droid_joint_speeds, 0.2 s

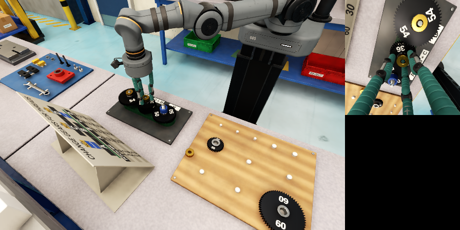R joints -27 71 86 9 -32 102 125, 578 -295 924, 0 -1 -100, -36 -93 0, 37. Torso joints 840. Base. Camera 947 140 1436, -52 -41 -75, -58 81 -5

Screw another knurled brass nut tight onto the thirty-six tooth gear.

[0.03, -0.02, -0.18, 0.40, 0.13, -0.27, -1.85, 0.65, 0.000, 0.000, 0.000, 0.00]
